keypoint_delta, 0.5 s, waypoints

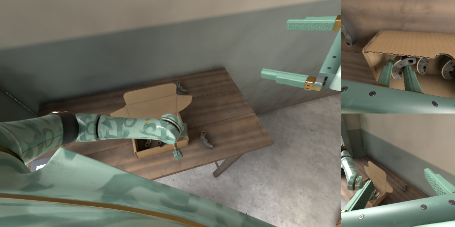R 221 206 286, -72 33 61, 49 -38 78, 110. L 13 626 305, 9 92 39, -99 11 -2, 24. Base. Head 19 57. Camera 684, 0 84 54, 100 0 0

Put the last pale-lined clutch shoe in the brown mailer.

R500500500 L500536502521497503473501505 B500500500
